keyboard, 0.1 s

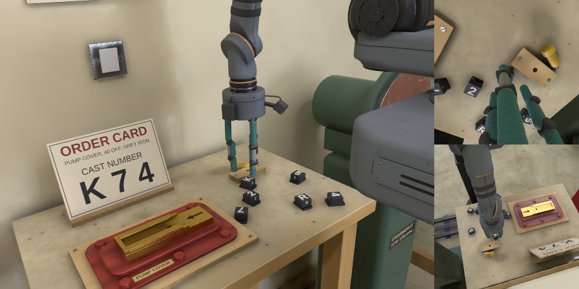R 51 398 807, 1 100 0, -42 1 91, 48. Base. Camera 1318, -2 38 92, 100 6 0

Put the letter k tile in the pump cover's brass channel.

> f2 s1 q1
